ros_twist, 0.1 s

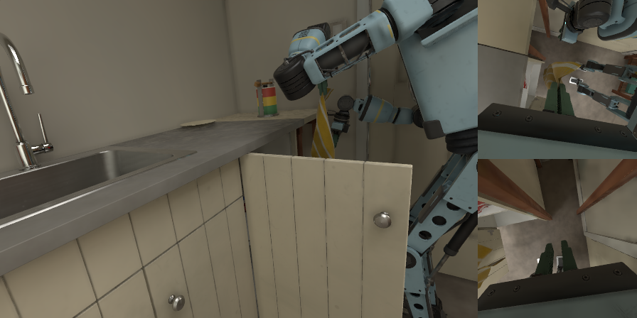R 395 -170 753, 26 3 -96, 9 -100 -1, 17. L 371 15 1019, 2 -23 -97, -100 -7 0, 3. Base. Camera 7 1023 1064, 62 -74 -26, -78 -61 -12

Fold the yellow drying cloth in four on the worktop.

right_twist: {linear: {x: 0.000, y: 0.000, z: 0.000}, angular: {x: 0.00, y: 0.00, z: 0.00}}
right_gripper: {position: 0.017}
left_twist: {linear: {x: -0.011, y: 0.026, z: 0.056}, angular: {x: 0.07, y: 0.03, z: -0.28}}
left_gripper: {position: 0.006}
cmd_vel: {linear: {x: 0.000, y: 0.000}, angular: {z: 0.00}}
